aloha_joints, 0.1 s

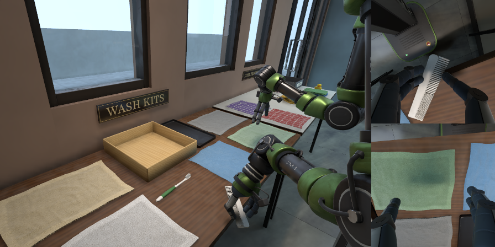R joints 13 -11 119 -39 -96 -111, 378 -359 154, 0 0 -100, 0 100 0, 126, tips 0 -75 146, 12 74 147, -12 74 147. L joints -49 -34 112 -37 -92 -68, 214 166 17, 0 -1 -100, 51 86 -1, 35, tips 0 26 145, 12 -26 146, -12 -26 147. Torso joints 738. Base. Camera 52 669 546, 58 -71 -41, -76 -64 4
[-0.857, -0.593, 1.958, -0.646, -1.601, -1.194, 0.27, 0.000, 0.026, 0.145, 0.012, -0.026, 0.146, -0.012, -0.026, 0.147, 0.226, -0.189, 2.081, -0.678, -1.672, -1.945, 1.00, 0.000, -0.075, 0.146, 0.012, 0.074, 0.147, -0.012, 0.074, 0.147, 0.738, 0.000, 0.000, 0.000]

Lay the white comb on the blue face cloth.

[-0.885, -0.563, 1.942, -0.596, -1.699, -1.080, 0.27, 0.000, 0.025, 0.145, 0.012, -0.025, 0.147, -0.012, -0.025, 0.146, 0.226, -0.189, 2.081, -0.678, -1.672, -1.945, 1.00, 0.000, -0.075, 0.146, 0.012, 0.074, 0.147, -0.012, 0.074, 0.147, 0.738, 0.000, 0.000, 0.000]
